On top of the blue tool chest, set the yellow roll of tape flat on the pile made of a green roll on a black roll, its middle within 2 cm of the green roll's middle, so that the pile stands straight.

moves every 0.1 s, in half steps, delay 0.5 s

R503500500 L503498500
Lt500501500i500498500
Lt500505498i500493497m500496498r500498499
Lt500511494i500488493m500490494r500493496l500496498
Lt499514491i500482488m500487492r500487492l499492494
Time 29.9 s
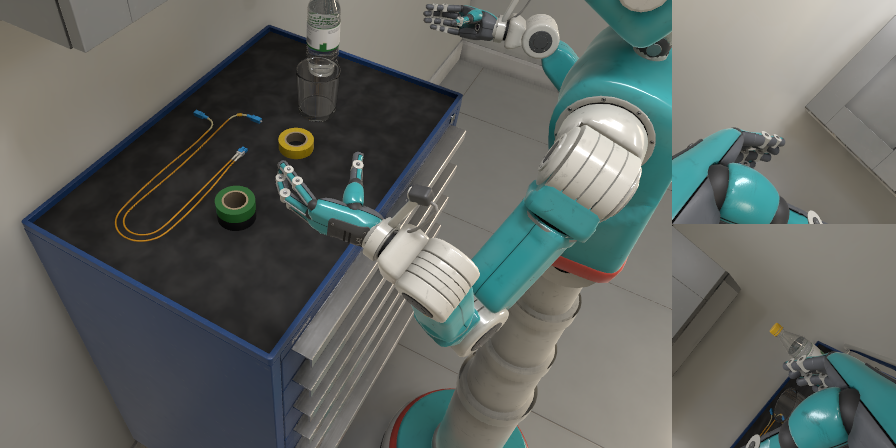C549 R546631477409483463460522589063t510492581i514569582m503570583r492570580l481569568e624663451 L499608363476483596597498524063t510508581i514431582m503430583r492430580l481431568e545660353

Lt500512490i500488491m500488492r500486491l498488489
Lt500508493i500491492m500490493r500491494l498488488
Li500495494r500493495
hold
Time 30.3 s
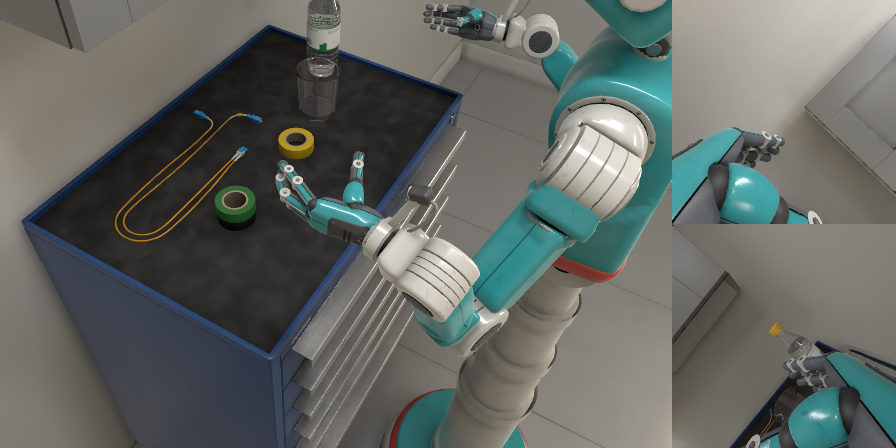C549 R546631477409483463460522589063t510492581i514569582m503570583r492570580l481569568e624663451 L499608363476483596597498524063t510509581i514429582m503430582r492429580l481431568e545660353

Li500500499m500501501r500500499l500499499
L501500513496500501500t500496504i500509505m500505504r500506504l502504505
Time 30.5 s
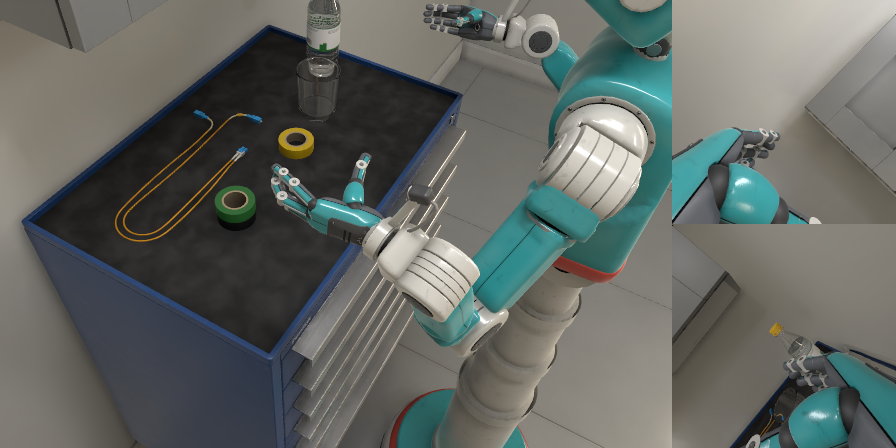C549 R546631477409483463460522589063t510492581i514569582m503570583r492570580l481569568e624663451 L499608363476483596597498524063t510517577i514421577m503422578r492423577l481429566e545660353

L502502534489502500500i500508505r500506504
L501506561480504500500i500506503m500505504r500505504
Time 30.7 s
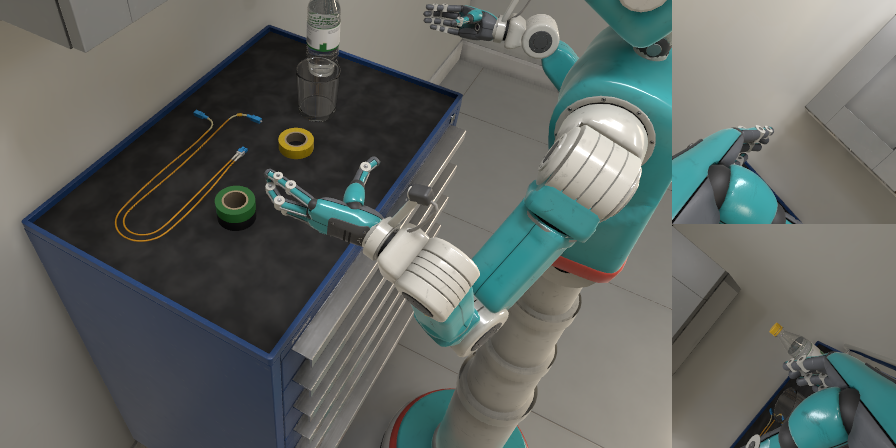C549 R546631477409483463460522589063t510492581i514569582m503570583r492570580l481569568e624663451 L499608363476483596597498524063t510523571i514415574m503415573r492415571l480421560e545660353

R503498500 L499510582472504500500t500498501i500501499m500505503r500504503l501503502
L499512596469504500500t500498501i501499498
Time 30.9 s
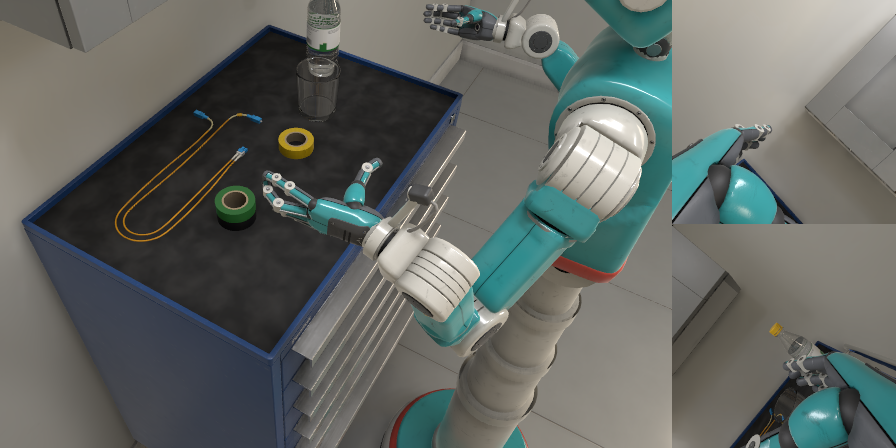C549 R546631477409483463460522589063t510492581i514569582m503570583r492570580l481569568e624663451 L499608363476483596597498524063t510525570i514413572m503412571r492412569l480418556e545660353

L499516602466504500500i501498498m500501500l500501501
L499520602466504500500i501497498m500501501
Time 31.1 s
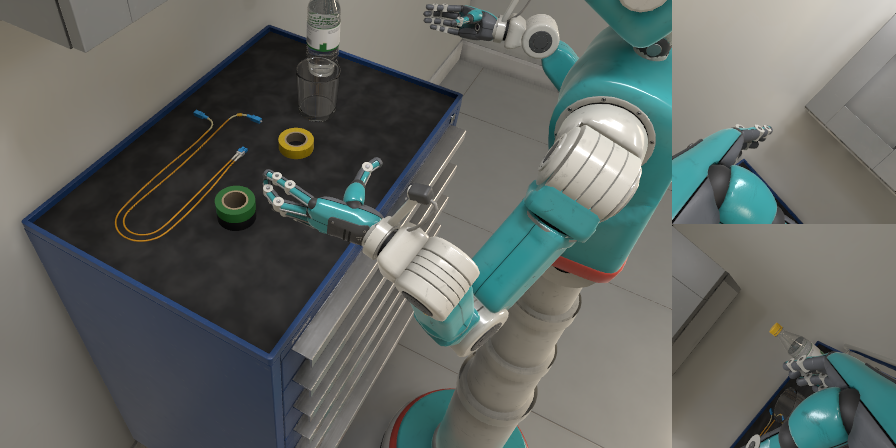C549 R546631477409483463460522589063t510492581i514569582m503570583r492570580l481569568e624663451 L498608364476484596597498524063t510524570i513416574m503414573r492414570l480419556e545660353

L497524600466504500500t500497502
L496530599466506500500e476490535
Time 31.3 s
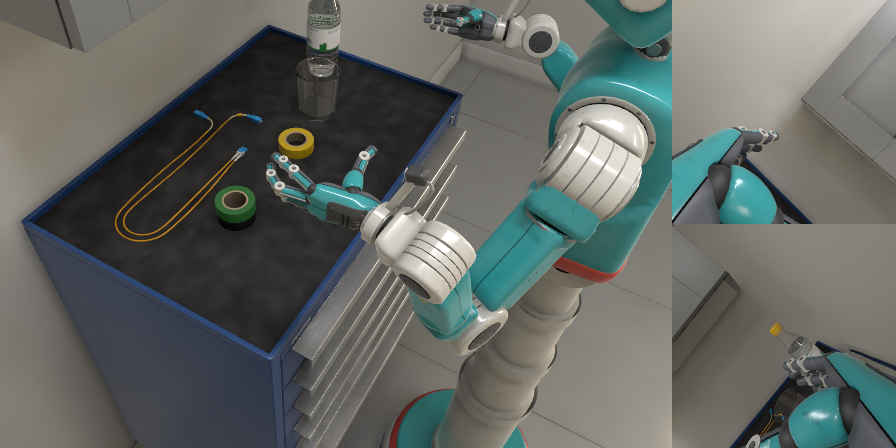C549 R546631477409483463460522589063t510492581i514569582m503570583r492570580l481569568e624663451 L498609370477490597597499523063t510521574i513423579m503417575r492418573l481422560e545660354

L497534598466506500500i500498498
L497538598466504500500i500498498
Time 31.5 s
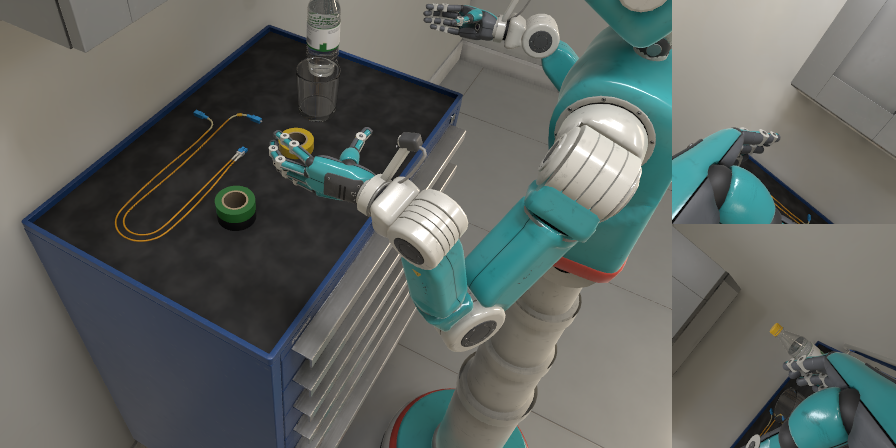C549 R546631477409483463460522589063t510492581i514569582m503570583r492570580l481569568e623663451 L498611380479502598598502521063t510520574i513424579m503420577r492420575l482424561e544660355

L497542595463504500500i500498498
L497546592463506500500i500498498
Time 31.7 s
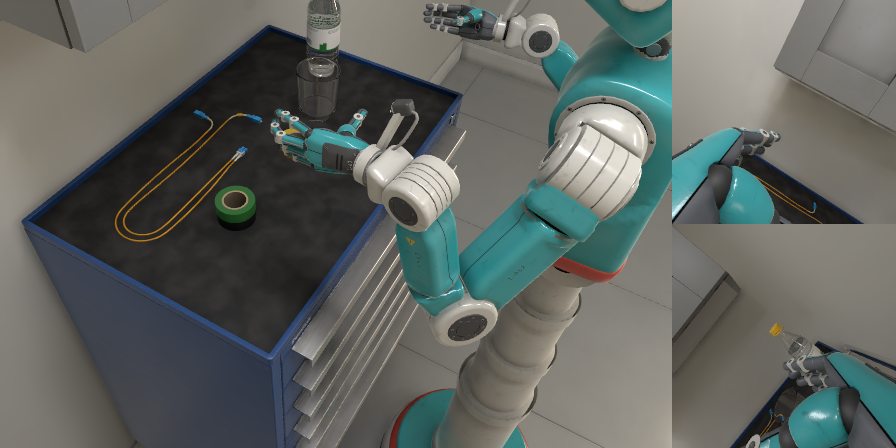C549 R546631477409483463460522589063t510492581i514569582m503570583r492570580l481569568e624663451 L497613391480514597598504520063t510519575i514424579m503420577r492421575l481423561e542659357

L497552589463506500500i500498498
L499558585463504500500i500498498
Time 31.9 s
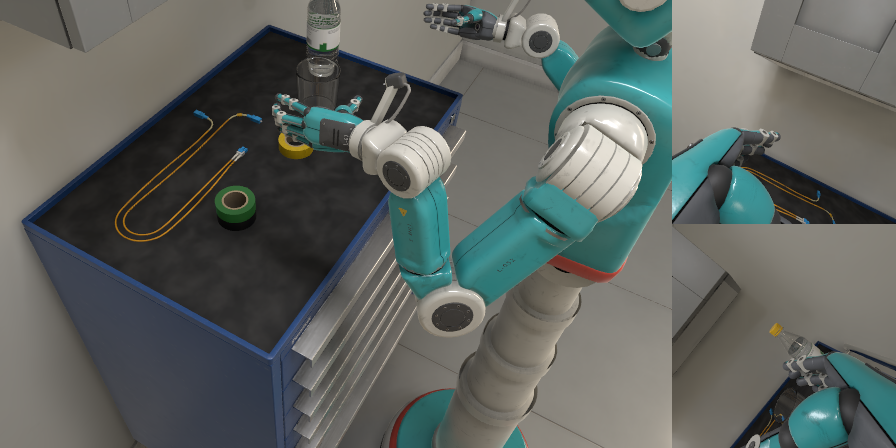C549 R546631477409483463460522589063t510492581i514569582m503570583r492570580l481569568e624663451 L497617402482526595598506517063t510517576i514424579m503421578r492421575l481423562e539658360

L498560581463504500500i500497498
L498564575465506498500e484478532
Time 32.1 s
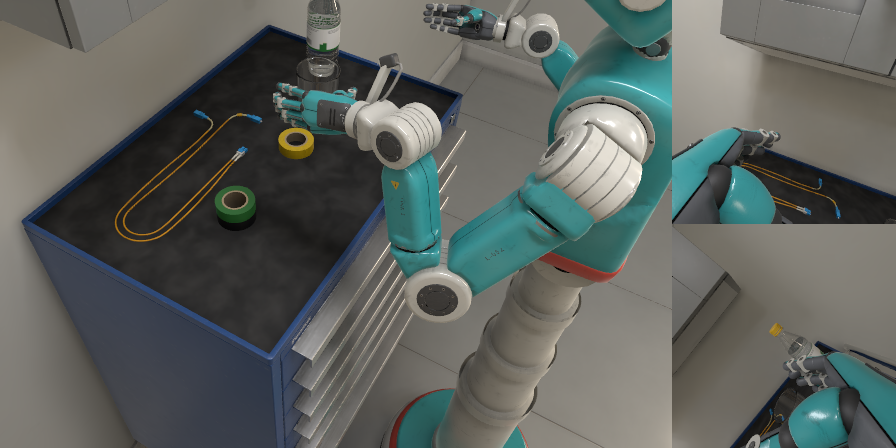C549 R546631477409483463460522589063t510492581i514569582m503570583r492570580l481569568e624663451 L496621412484538591599508515063t510516576i514424579m503421578r492421575l481423562e537657365

L499570568465506498500e477470522
L498576558463504500500i500498498e476468521
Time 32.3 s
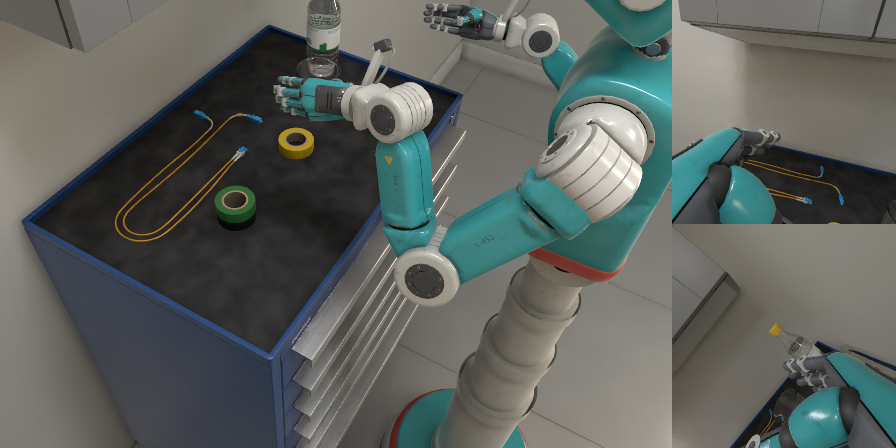C549 R546631477409483463460522589063t510492581i514569582m503570583r492570580l481569568e624663451 L495627422485550585599509512063t510516576i514424579m503421578r492421575l481423562e535656369

L497580551463504500500i500498498e484472532
L497578542467504498500i500498498e498482538
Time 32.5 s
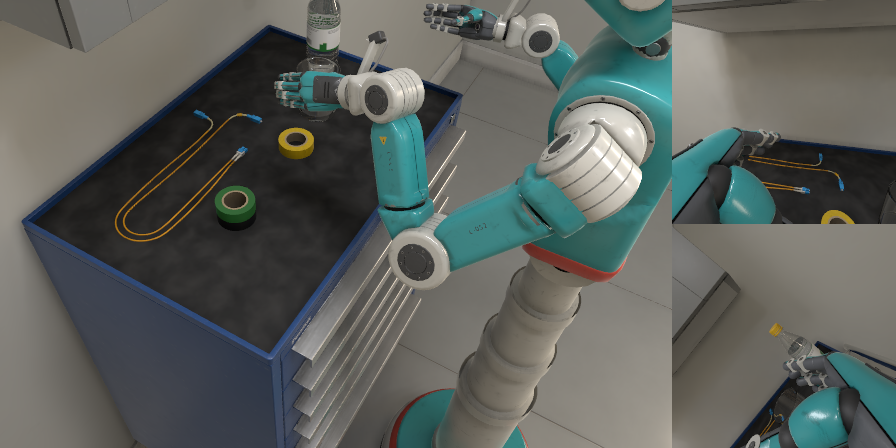C549 R546631477409483463460522589063t510492581i514569582m503570583r492570580l481569568e624663451 L495633431487561578599510509063t510516576i514424579m503421578r492421575l481423562e535654374

L498572533472504500500i500498498
L501560521477504500500i500498498
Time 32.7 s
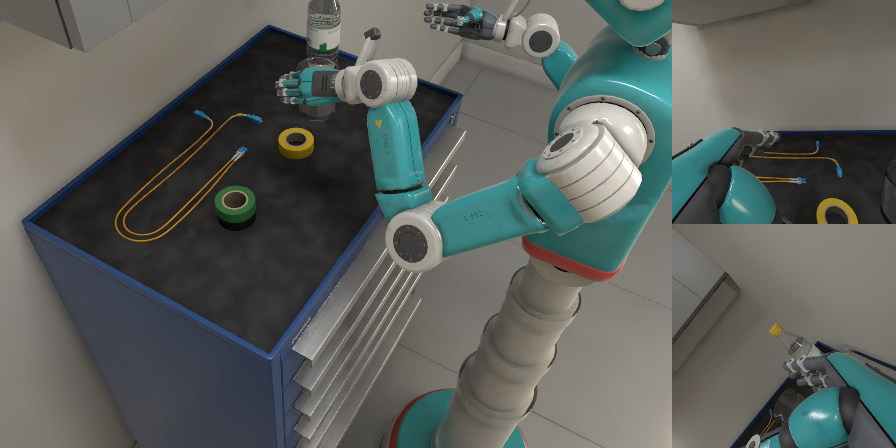C549 R546631478409483463460522589063t510492581i514569582m503570583r492570580l481569568e624663451 L495640440489571569599511505063t510516576i514424579m503421578r492421575l481423562e533652379

L501544513482504498500i500498498
L501526504489502500500i500497498
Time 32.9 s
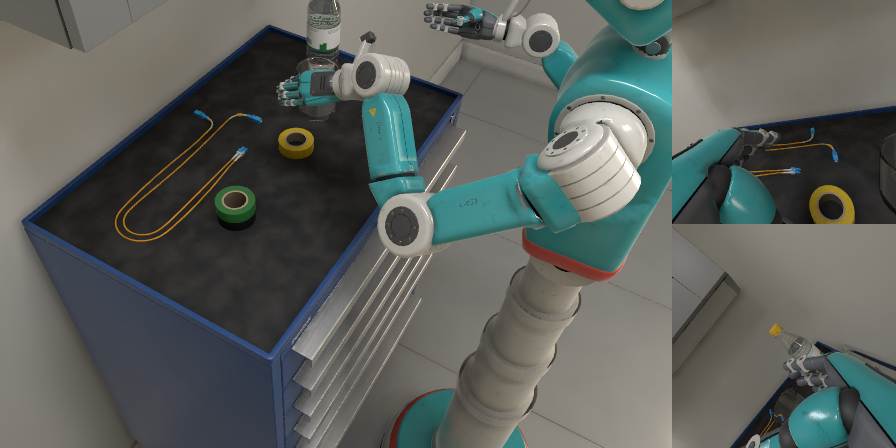C549 R546631477409483463460522589063t510492581i514569582m503570583r492570580l481569568e624663451 L494649446490580559599511502063t510516576i514424579m503421578r492421575l481423562e531649381

L501510499
hold
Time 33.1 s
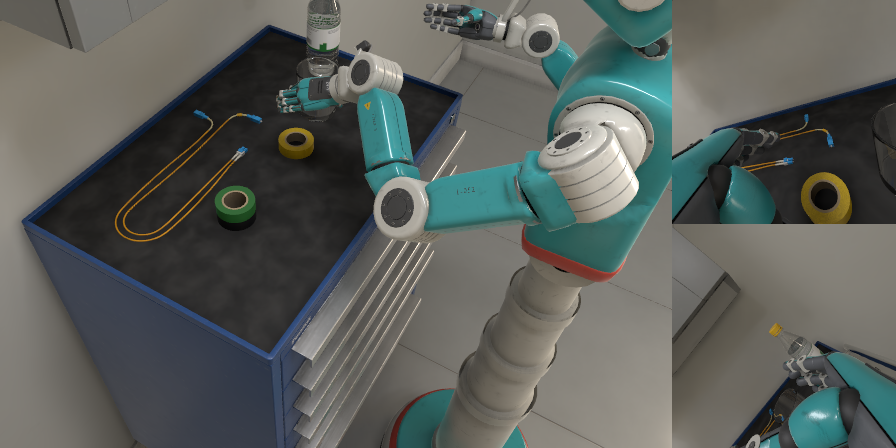C549 R546631477409483463460522589063t510492581i514569582m503570583r492570580l481569568e624663451 L494657451491587549599511499063t510516576i514424579m503421578r492421575l481423562e530647385

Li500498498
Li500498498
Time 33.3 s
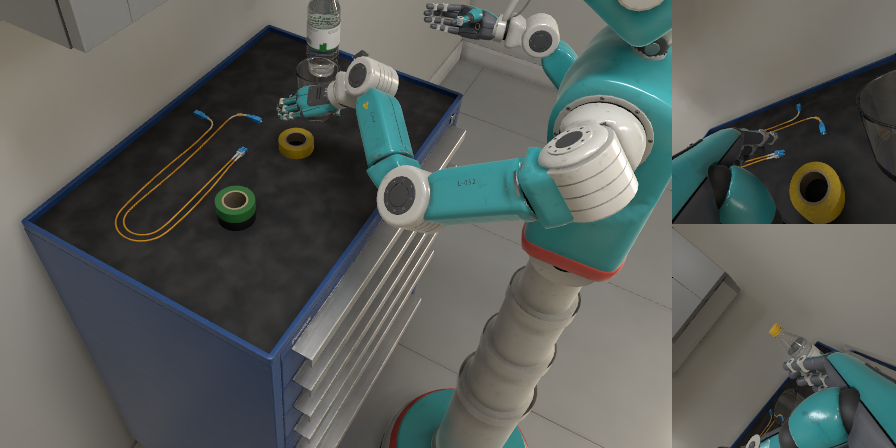C549 R546631478409483463460522589063t510492581i514569582m503570583r492570580l481569568e624663451 L494664454492591541599510497063t510516576i514424579m503421578r492421575l481423562e531646388

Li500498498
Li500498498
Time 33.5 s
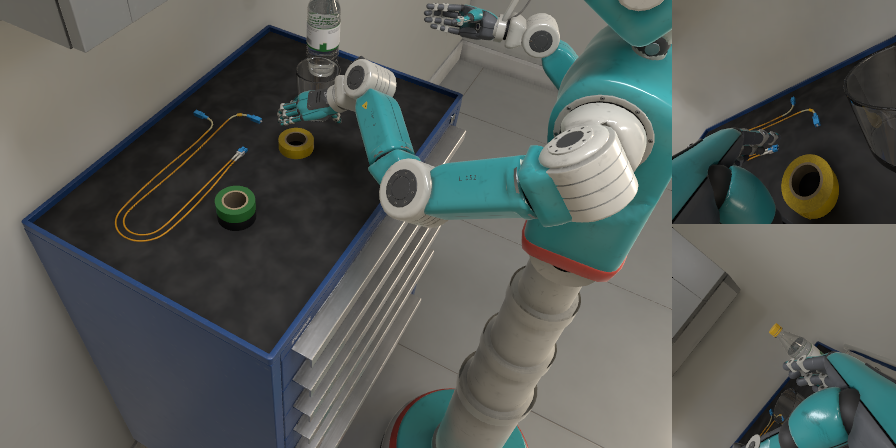C549 R546631478409483463460522589063t510492581i514569582m503570583r492570580l481569568e624663451 L494668454492593536599510495063t510516576i514424579m503421578r492421575l481423562e532646390

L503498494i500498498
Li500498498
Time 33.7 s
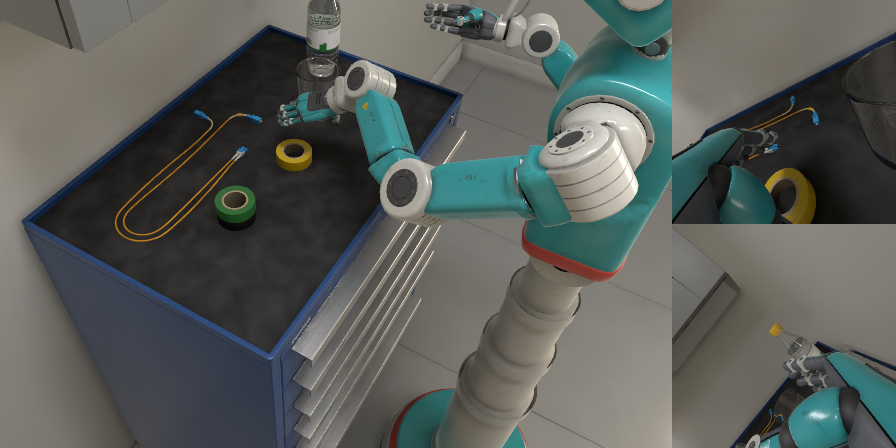C549 R546631478409483463460522589063t510492581i514569582m503570583r492570580l481569568e624663451 L494668454492593536599510495063t510516576i514424579m503421578r492421575l481423562e532646390

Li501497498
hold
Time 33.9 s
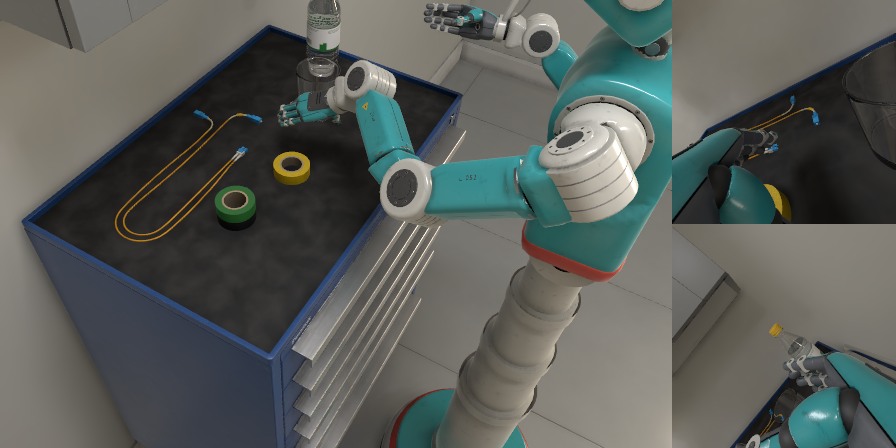C549 R546631478409483463460522589063t510492581i514569582m503570583r492570580l481569568e624663451 L494668454492593536599510495063t510516576i513424579m503421578r492421575l481423562e532646390

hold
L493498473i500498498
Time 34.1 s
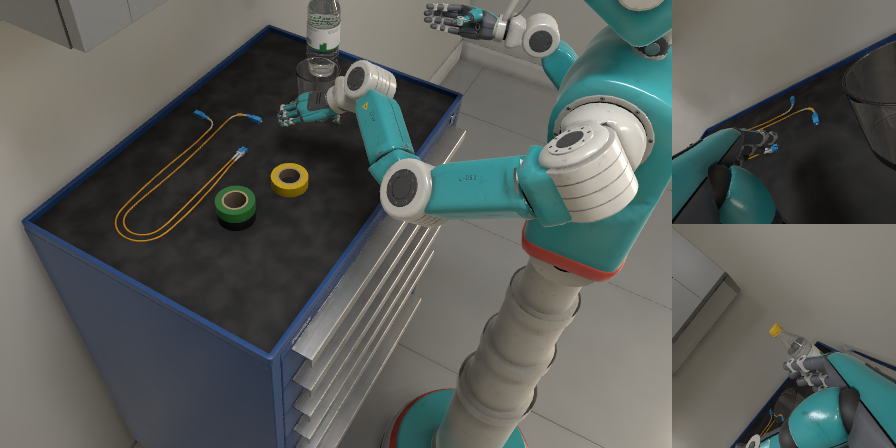C549 R546631478409483463460522589063t510492581i514569582m503570583r492570580l481569568e624663451 L494668455492593536599510495063t510516576i513424579m503421578r492421575l481423562e532646390

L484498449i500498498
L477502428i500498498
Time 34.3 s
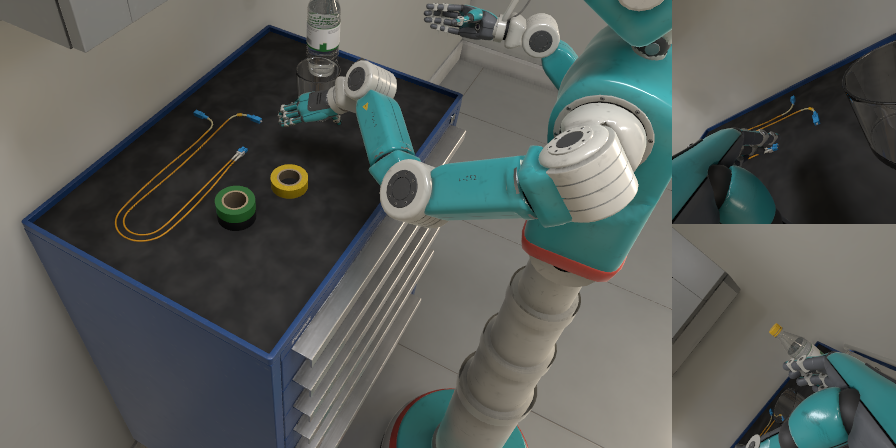C549 R546631478409483463460522589063t510492581i514569582m503570583r492570580l481569568e624663451 L494668454492593536599510495063t510516576i514424579m503421578r492421575l481423562e532646390

L474506419499500499500i500498498
L474514425i500498498
L480522439i500498498
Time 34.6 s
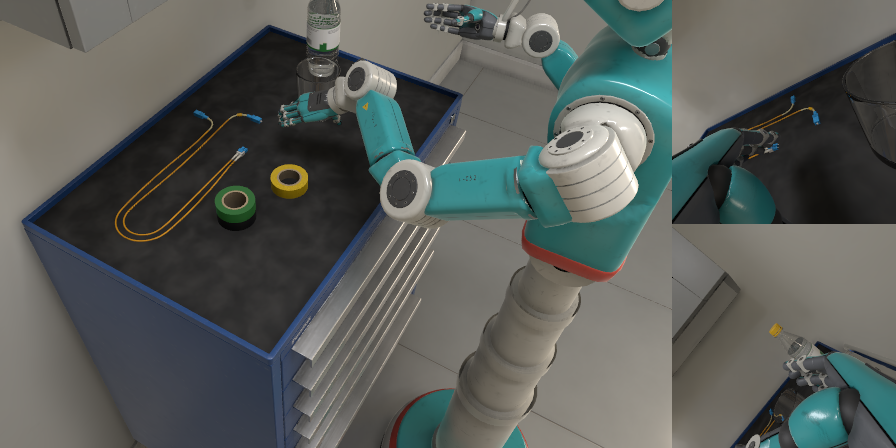C549 R546631478409483463460522589063t510492581i514569582m503570583r492570580l481569568e624663451 L494668454492593536599510495063t510516576i514424579m503421578r492421575l481423562e532646390

L488530459i500497498
L496536476e503504480
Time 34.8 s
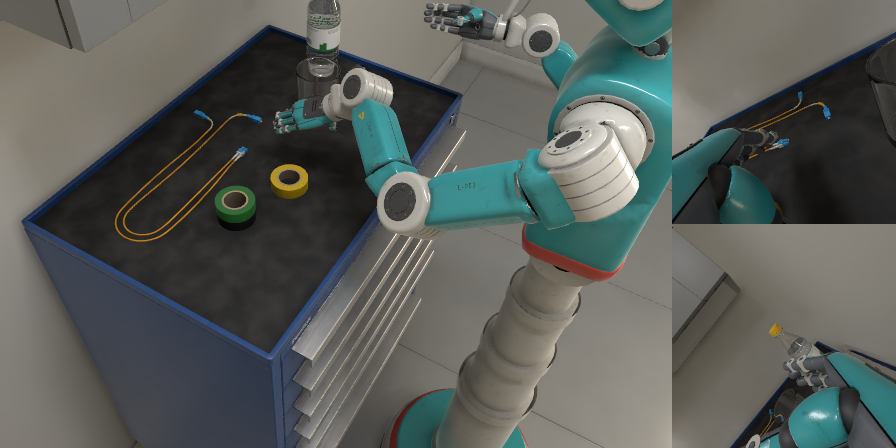C549 R546631478409483463460522589063t510492581i514569582m503570583r492570580l481569568e624663451 L491668448492593536599510495063t510516576i514424579m503421578r492421575l481423562e531648386

L500534489
L500528494t500498502i500507503m500507504r500506504l500505504
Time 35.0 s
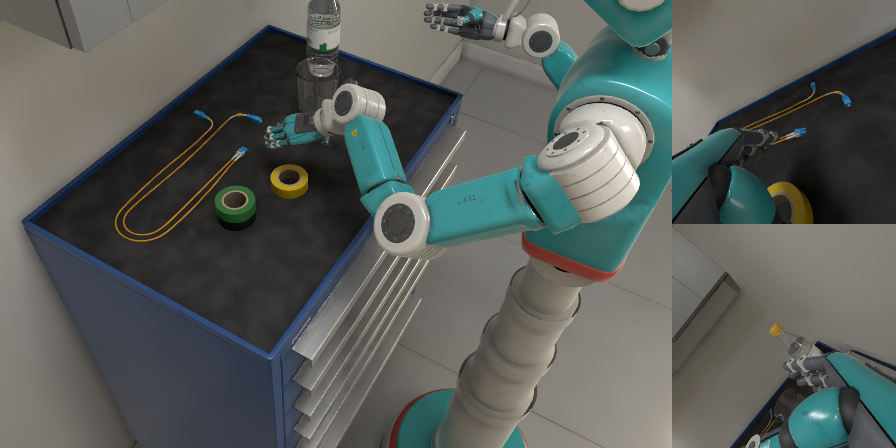C549 R546631477409483463460522589063t510492581i514569582m503570583r492570580l481569568e624663451 L488669439493593536599510495063t510516576i514424579m503421578r492421575l481423562e530649378

L501522499t500489506i500518504m500513505r500512505l500510507
L501516499i500517503m500513504r500513505
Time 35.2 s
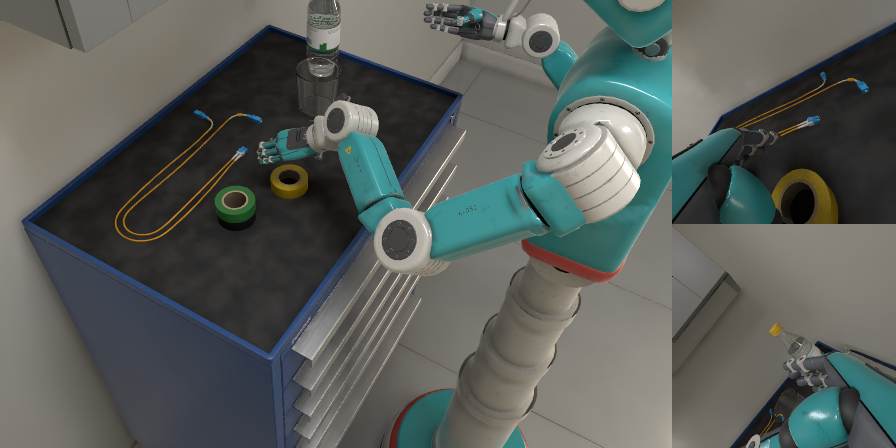C549 R546631477409483463460522589063t510492581i514569582m503570583r492570580l481569568e624663451 L486672433493593536599509495063t510516576i514424579m503421578r492421575l481423562e530650373

Lt500490504m500512502r500512502l500511506
Lt500488501m500512500r500512501
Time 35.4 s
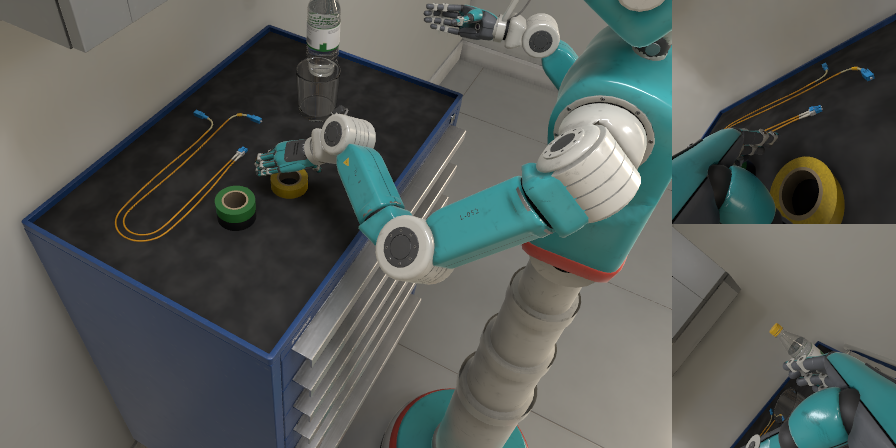C549 R546631477409483463460522589063t510492581i514569582m503570583r492570580l481569568e624663451 L486676432493593535599509495063t510516576i514424579m503421578r492421575l481423562e530651370

Lt500494501m500501500r500507500l501506503
Lt500485502i500509501m500501500
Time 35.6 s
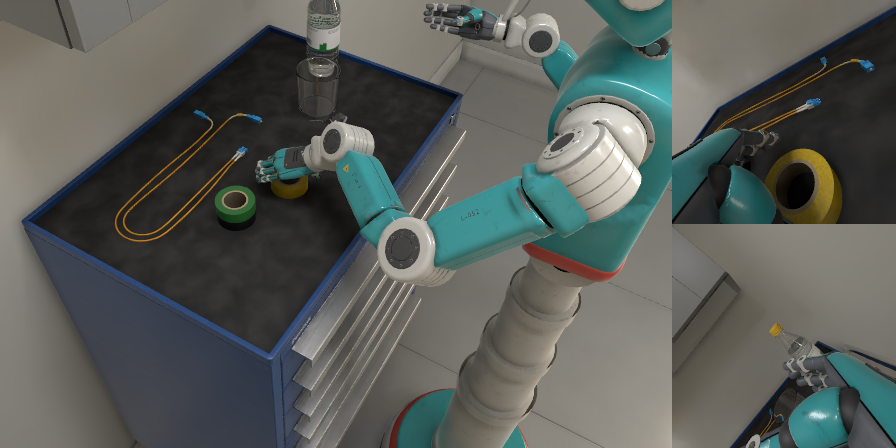C549 R546631477409483463460522589063t510492581i514569582m503570583r492570580l481569568e624663451 L486679432493593536599509495063t510516577i514427581m503424580r492423577l481426564e531652370

Lt500475501i500515500m500504500r500503500
Lt500473501i500516500r500504500
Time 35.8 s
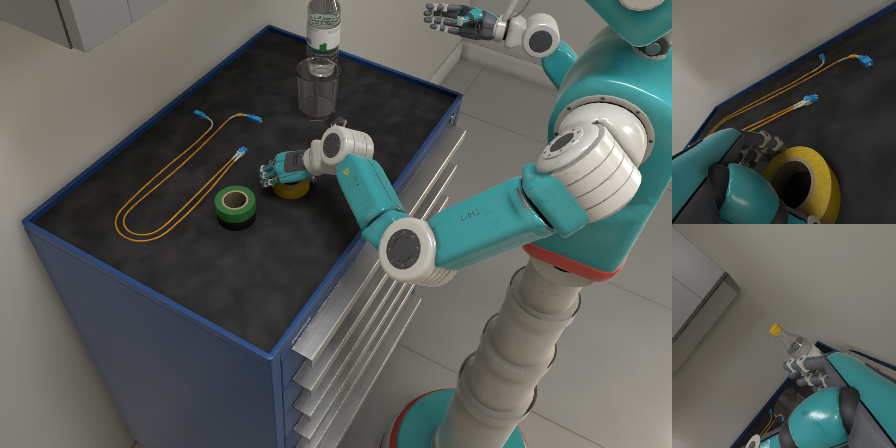C549 R546631477409483463460522589063t510492581i514569582m503570583r492570580l481569568e624663451 L486680432493593536599509495062t510508581i514440583m503433583r492432580l481432568e532652370

L503496497t501471500i499520498m500510500l500504501
L501476496500498500500m500510499
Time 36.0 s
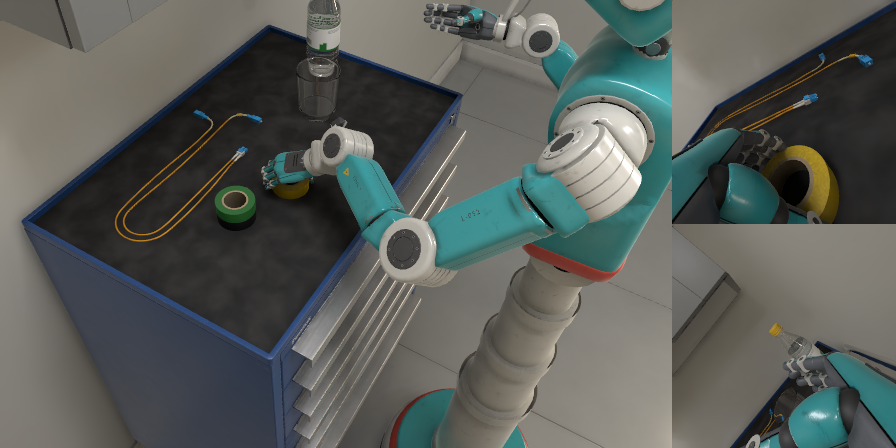C549 R546631477409483463460522589063t510492581i514569582m503570583r492570580l481569568e624663451 L486680432493593535599509495057t510505582i514439582m503438583r492439580l481438571e532652370

L497452494500496500500t501472499i499521497r501505500
L485430484500488500500m501509499
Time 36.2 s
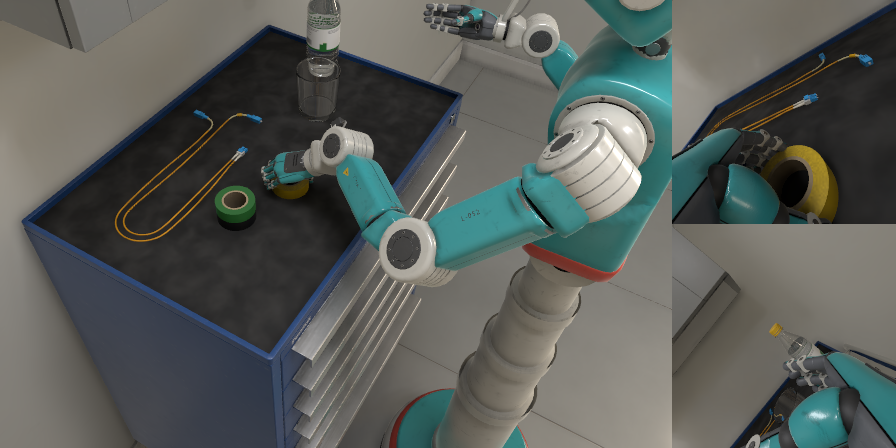C549 R546631477409483463460522589063t510492581i514569582m503570583r492570580l481569568e624663451 L486680432493593535599509495056t510504582i514440583m503437583r492439580l482439571e532652370

L475420471501480499500
L464432463501470499500i499519498
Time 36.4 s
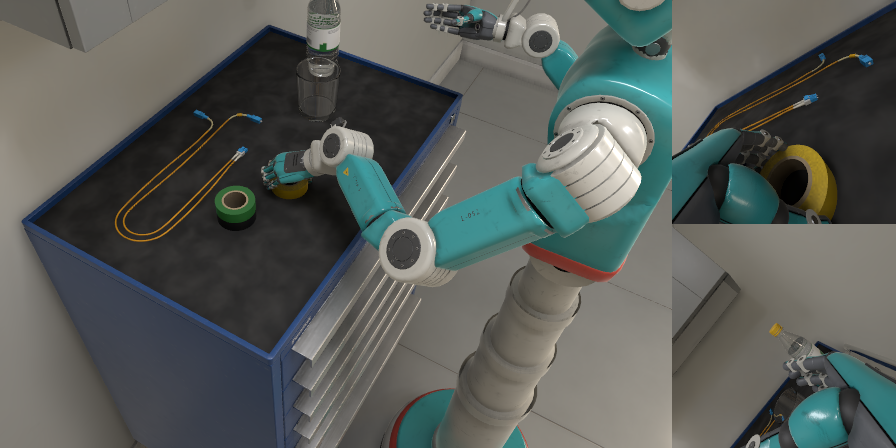C549 R546631477409483463460522589063t510492581i514569582m503570583r492570580l481569568e624663451 L486680432493593535599509495054t510503582i514440583m502437583r491439580l482440572e532652370

L457452456500464500500
L454474453500462500500
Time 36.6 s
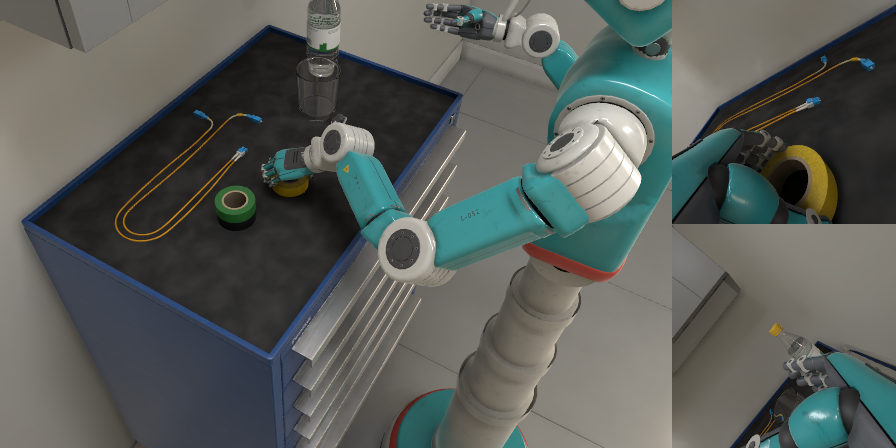C549 R546631477409483463460522589063t510492581i514569582m503570583r492570580l481569568e624663451 L486677431493593535599509496054t510503582i514440583m502438583r491440580l482443572e531652370

L454490453500462500500
L458504457500466500500
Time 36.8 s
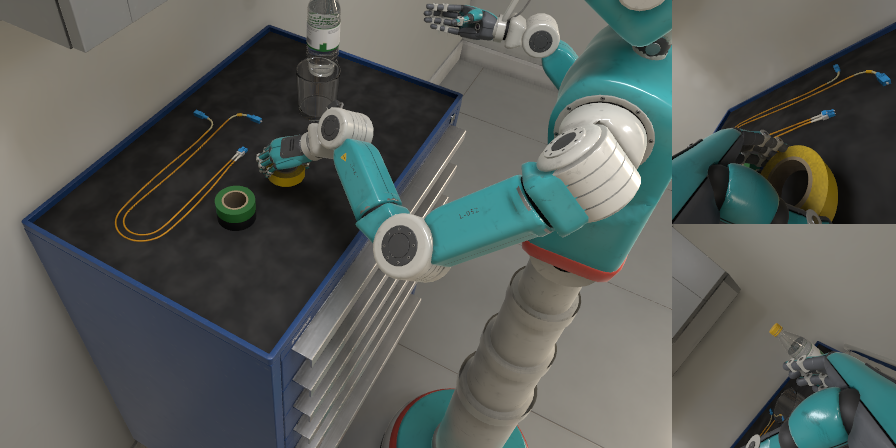C549 R546631477409483463460522589063t510492581i514569582m503570583r492570580l481569568e624663451 L483670429491593535600509501054t510504582i514441583m502438583r492440580l482444573e529650370

L465514464499472501500
L475520474499480501500
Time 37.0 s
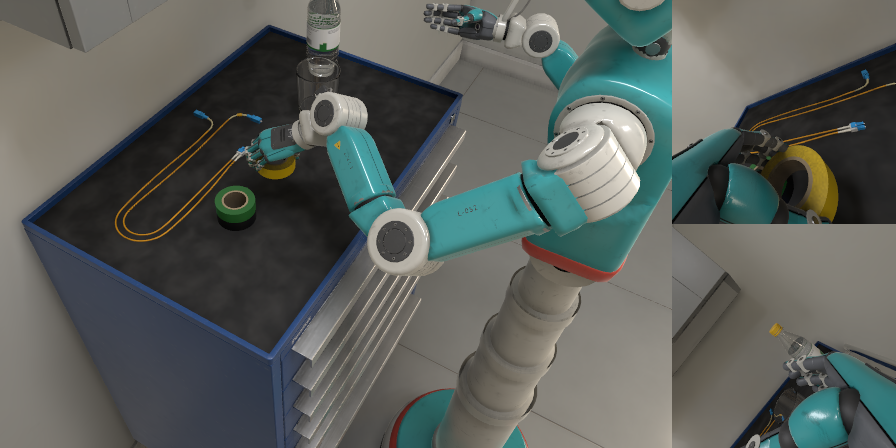C549 R546631477409483463460522589063t510492581i514569582m503570583r492570580l481569568e624663451 L479663425487593534599509513054t510504582i514441583m502438583r492440580l482444573e527647370

L483520483500486500500t500472500m501508500
L493514490
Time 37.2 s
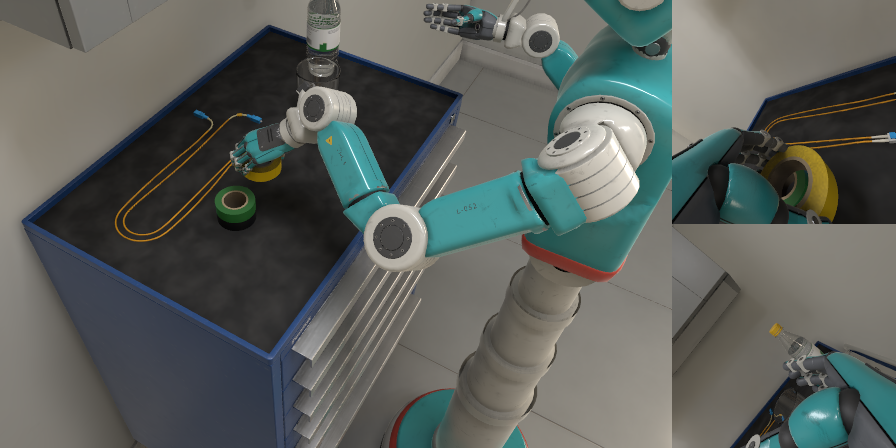C549 R546631477409483463460522589063t510492581i514569582m503570583r492570580l481569568e624663451 L474661420483593532596508527054t510504582i514441583m502438583r492440580l482444573e526646370

hold
hold
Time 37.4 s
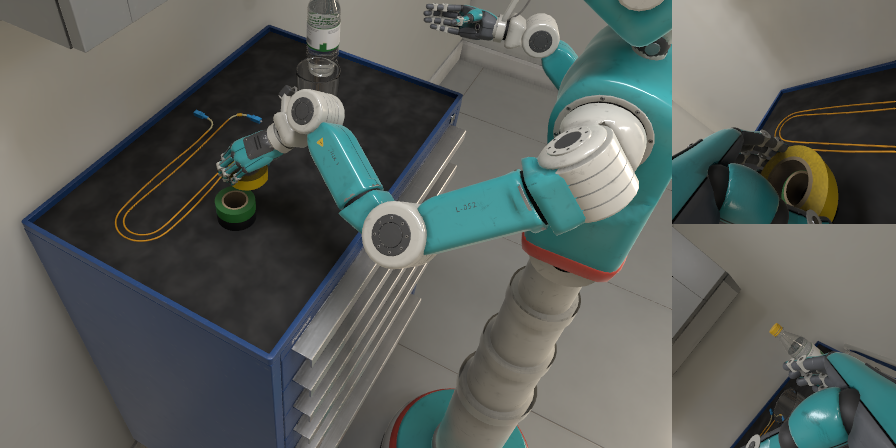C549 R546631477409483463460522589063t510492581i514569582m503570583r492570580l481569568e624663451 L469662416479593530592508538054t510504582i514441583m502438583r492440580l482444573e525645371

hold
hold
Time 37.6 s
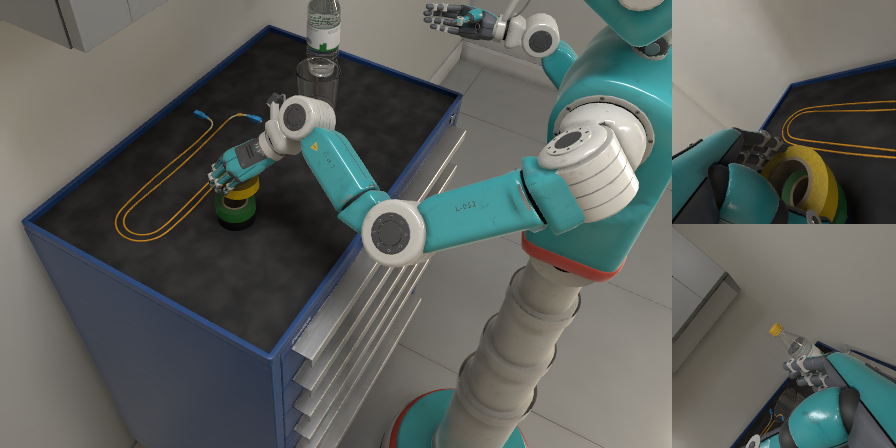C549 R546631477409483463460522589063t510492581i514569582m503570583r492570580l481569568e624663451 L466664414477593528589509544054t510504582i514441583m502438583r492440580l482444573e525644372

hold
L503498500
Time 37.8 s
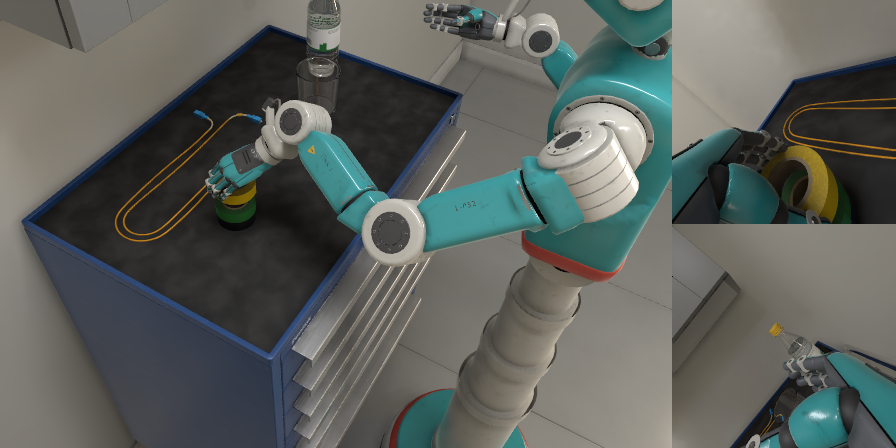C549 R546631477409483463460522589063t510492581i514569582m503570583r492570580l481569568e624663451 L465666413477593527588508546054t510504582i514441583m503438583r492440580l482444573e525644372

hold
L504498499
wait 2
L500508497
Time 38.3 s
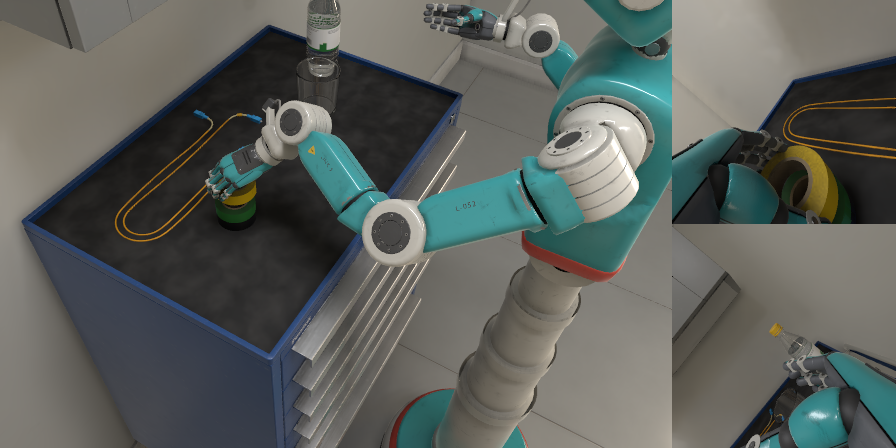C549 R546631477409483463460522589063t510492581i514569582m503570583r492570580l481569568e624663451 L466666413477593527589509546054t510504582i514441583m503438583r492440580l482444573e525645372

L499518496
L499520496
L500518497
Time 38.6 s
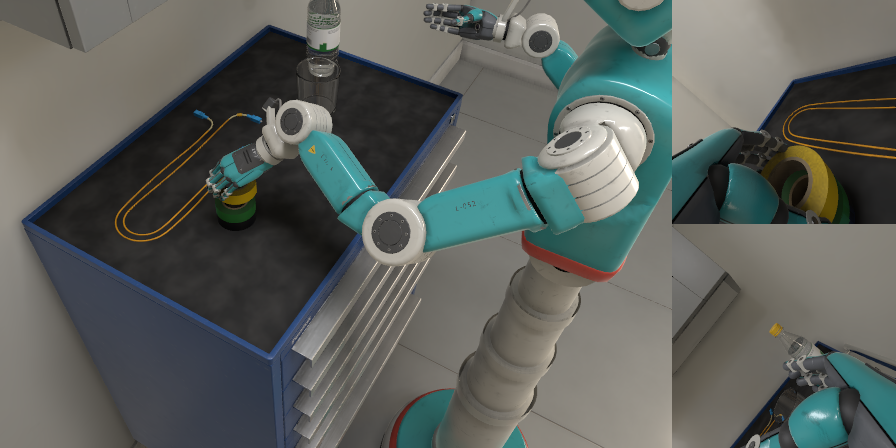C549 R546631477409483463460522589063t510492581i514569582m503570583r492570580l481569568e624663451 L466666413477593527589509546054t510504582i514441583m503438583r492440580l482444573e525645372

L503514497
L503510497
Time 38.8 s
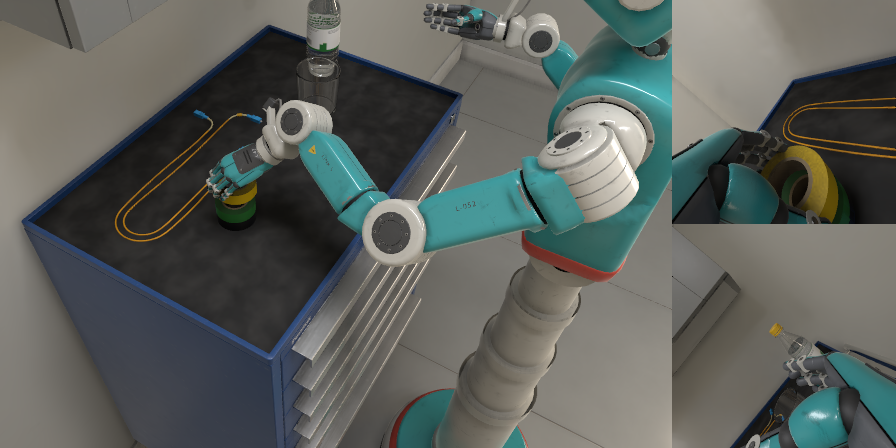C549 R546631477409483463460522589063t510492581i514569582m503570583r492570580l481569568e624663451 L466666413477593527589509546054t510504582i514441583m503438583r492440580l482444573e525645372

hold
Lt501473500
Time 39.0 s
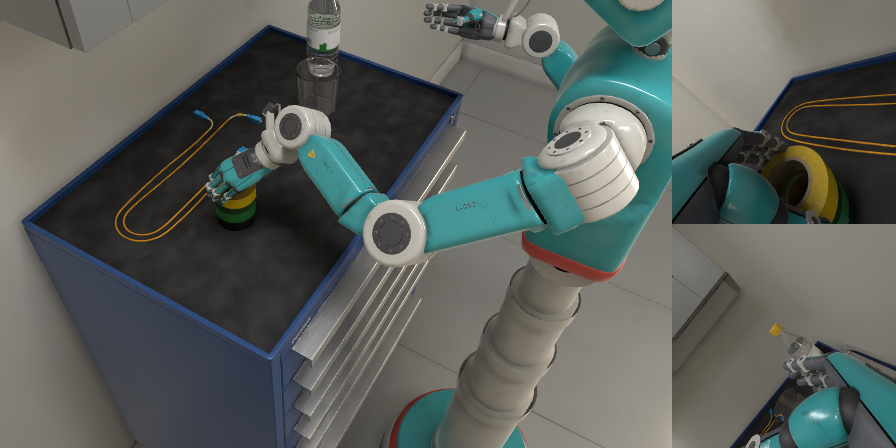C549 R546631477409483463460522589063t510492581i514569582m503570583r492570580l481569568e624663451 L465668413477593527589509546054t510504582i514441583m503438583r492440580l482444573e526645372

hold
hold
